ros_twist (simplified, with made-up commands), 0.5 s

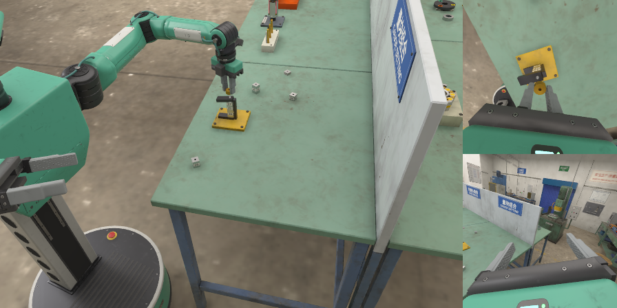R 500 -171 506, 76 65 -7, 62 -68 38, 110. L 402 594 159, 1 0 -100, 96 -28 1, 25. Base. Camera 935 -409 916, -35 63 -69, 90 43 -6

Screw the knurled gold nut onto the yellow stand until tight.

right_twist: {linear: {x: 0.000, y: 0.000, z: 0.000}, angular: {x: 0.00, y: 0.00, z: 0.00}}
right_gripper: {position: 0.110}
left_twist: {linear: {x: -0.012, y: 0.000, z: 0.003}, angular: {x: 0.00, y: 0.00, z: 0.04}}
left_gripper: {position: 0.000}
cmd_vel: {linear: {x: 0.000, y: 0.000}, angular: {z: 0.000}}
